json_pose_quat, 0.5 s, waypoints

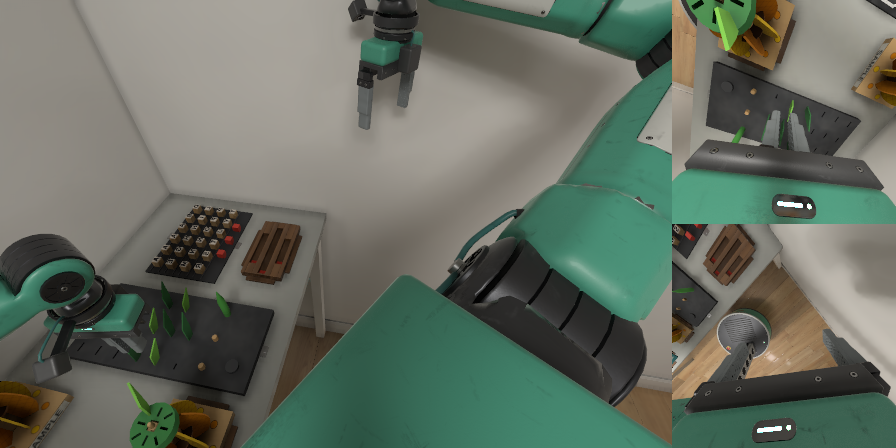R 410 -527 402, 0 0 -100, 0 -100 0, 110. L 506 12 150, 0 0 -100, 72 69 0, 13. Base. Camera 109 -62 655, 47 -52 -71, -74 -67 0
{"right": {"position": [0.410, -0.527, 0.402], "rotation": [0.001, -1.000, 0.000, 0.001], "gripper": 0.110}, "left": {"position": [0.506, 0.012, 0.150], "rotation": [0.003, -0.392, -0.920, -0.001], "gripper": 0.013}, "base": [0.000, 0.000, 0.000]}

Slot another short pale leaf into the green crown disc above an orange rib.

{"right": {"rotation": [0.000, -1.000, 0.000, 0.001]}, "left": {"position": [0.544, 0.004, 0.084], "rotation": [0.001, -0.486, -0.874, -0.004]}}
